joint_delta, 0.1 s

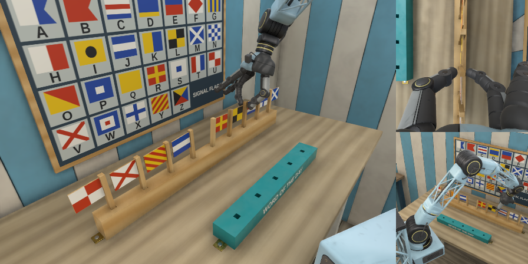R joints 13 35 7 93 21 63 -43, 735 7 158, -10 40 -91, 92 40 7, 19, tips 0 -23 175, 30 122 160, 0 20 178, -30 122 160. Torso joints 506. Base. Camera 8 474 476, 83 -31 -46, -37 -93 -4

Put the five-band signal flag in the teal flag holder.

R500502500502500496499492t500504500i500503497m500495500r500503497 B500500500
